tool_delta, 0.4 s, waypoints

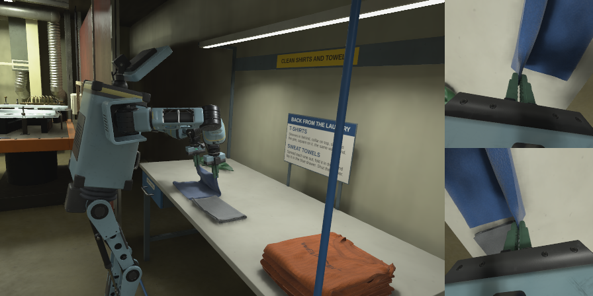R -10 481 1607, 12 99 6, 89 -13 45, 4. L -130 482 1827, 13 99 7, -88 14 -45, 6. Base. Camera 1404, 1 20 98, 100 -6 0

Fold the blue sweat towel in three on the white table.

R500501499499500500496 L500500499500500500501
